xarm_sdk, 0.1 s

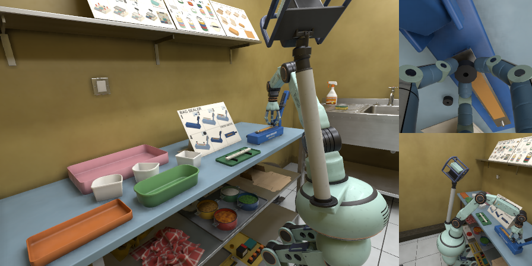R 377 -364 102, 0 1 -100, -48 88 0, 23, tips 0 -19 146, 18 10 146, -17 9 147. Base. Camera -305 971 435, 71 -66 -25, -69 -72 -7
arm.set_servo_cartesian([377.2, -364.3, 101.5, 179.8, 0.3, -151.3])
arm.set_gripper_position(138)
arm.move_thumb(0.0, -18.6, 146.5)
arm.move_index(17.6, 10.0, 146.4)
arm.move_middle(-17.3, 9.2, 146.6)
base.move(0.0, 0.0, 0.0)

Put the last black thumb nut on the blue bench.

arm.set_servo_cartesian([384.3, -363.5, 113.2, 179.8, 0.3, -161.5])
arm.set_gripper_position(44)
arm.move_thumb(0.0, -14.1, 144.5)
arm.move_index(12.8, 6.8, 144.3)
arm.move_middle(-11.7, 5.4, 144.3)
base.move(0.1, 0.0, 0.0)
